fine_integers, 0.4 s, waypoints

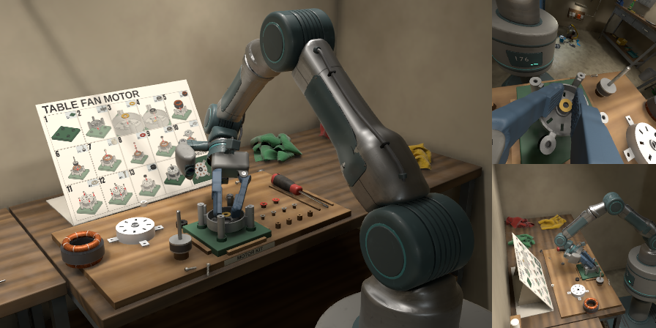R 478 72 75, -68 45 -57, 50 86 8, 19. Base. Camera -441 611 579, 78 -51 -35, -56 -83 -2
47817,7183,7486,-5314,-21397,-3865,1906,0,0,0

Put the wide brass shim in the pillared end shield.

47768,7191,7180,-5294,-21416,-3901,1626,-10,-9,0
